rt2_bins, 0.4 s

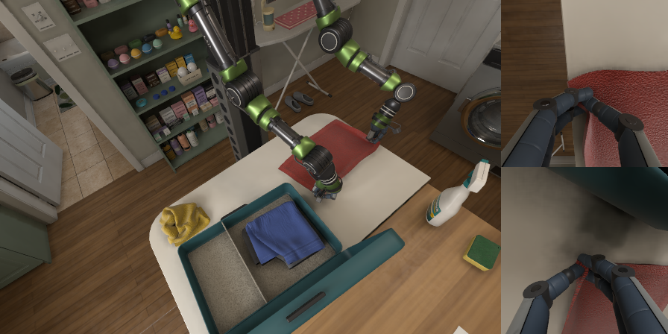R 607 -129 29, -18 0 -98, -91 -37 16, 0, tips 0 -7 145, 12 0 146, -12 3 147. L 566 250 29, 1 0 -100, -15 -99 0, 0, tips 0 5 144, 12 2 144, -12 -3 146. Base. Camera 872 -543 895, -53 27 -81, 60 79 -13

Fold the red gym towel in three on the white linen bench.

0 129 128 127 128 129 126 255 128 128 128 128 128 128 128 128 128 129 128 127 128 129 128 255 128 128 128 128 128 128 128 128 128 128 128 128
